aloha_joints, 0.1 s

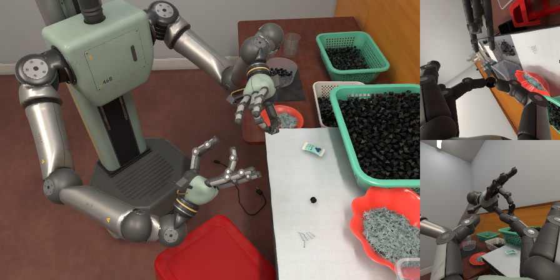R joints 56 23 -39 62 -37 68 142, 663 -35 214, -7 84 54, 100 9 0, 35, tips 0 -28 145, 23 103 129, 0 25 147, -23 103 129. L joints 60 10 -5 94 -83 -44 37, 724 55 249, 72 -60 -34, 15 62 -77, 15, tips 0 18 129, 23 -90 138, 0 -14 130, -23 -91 138. Torso joints 449. Camera 1073 -409 813, -54 44 -72, 68 73 -6
[1.049, 0.175, -0.084, 1.633, -1.453, -0.759, 0.651, 0.12, 0.000, 0.018, 0.129, 0.023, -0.090, 0.138, 0.000, -0.014, 0.130, -0.023, -0.091, 0.138, 0.970, 0.409, -0.685, 1.080, -0.646, 1.179, 2.486, 0.28, 0.000, -0.028, 0.145, 0.023, 0.103, 0.129, 0.000, 0.025, 0.147, -0.023, 0.103, 0.129, 0.449]

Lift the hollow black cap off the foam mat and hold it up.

[1.160, 0.325, -0.255, 1.575, -1.472, -0.434, 0.893, 0.00, 0.000, 0.016, 0.128, 0.023, -0.090, 0.138, 0.000, -0.012, 0.129, -0.023, -0.091, 0.138, 1.019, 0.396, -0.738, 1.030, -0.654, 1.201, 2.486, 0.28, 0.000, -0.027, 0.144, 0.023, 0.102, 0.130, 0.000, 0.026, 0.147, -0.023, 0.102, 0.130, 0.449]
